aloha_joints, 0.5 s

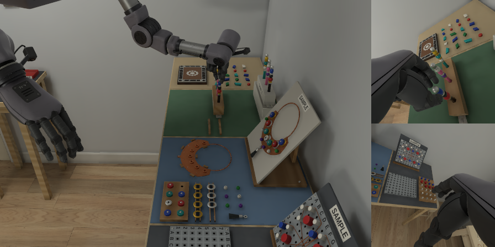R joints -17 71 133 38 -62 46, 431 -399 373, 0 0 -100, 100 0 0, 96, tips 15 -12 123, 26 105 124, 5 106 125, -16 106 122, -40 102 103. L joints 21 8 67 -21 -112 127, 432 432 160, 1 0 -100, 71 -71 0, 21, tips 15 -29 124, 22 -65 125, 5 -65 125, -11 -40 66, -27 -38 59. Torso joints 783. Base. Camera 942 -742 777, -42 72 -55, 87 49 -1
[0.360, 0.140, 1.171, -0.373, -1.948, 2.214, 0.22, 0.015, -0.029, 0.124, 0.022, -0.065, 0.125, 0.005, -0.065, 0.125, -0.011, -0.040, 0.066, -0.027, -0.038, 0.059, -0.304, 1.233, 2.316, 0.670, -1.085, 0.809, 1.00, 0.015, -0.012, 0.123, 0.026, 0.105, 0.124, 0.005, 0.106, 0.125, -0.016, 0.106, 0.122, -0.040, 0.102, 0.103, 0.783, 0.000, 0.000, 0.000]

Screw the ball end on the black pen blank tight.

[0.366, 0.140, 1.162, -0.372, -1.951, 2.215, 0.13, 0.015, -0.034, 0.124, 0.022, -0.060, 0.125, 0.005, -0.060, 0.125, -0.011, -0.040, 0.066, -0.027, -0.038, 0.059, -0.303, 1.234, 2.316, 0.671, -1.084, 0.809, 1.00, 0.015, -0.012, 0.123, 0.026, 0.105, 0.124, 0.005, 0.106, 0.125, -0.016, 0.106, 0.122, -0.040, 0.102, 0.103, 0.783, 0.000, 0.000, 0.000]
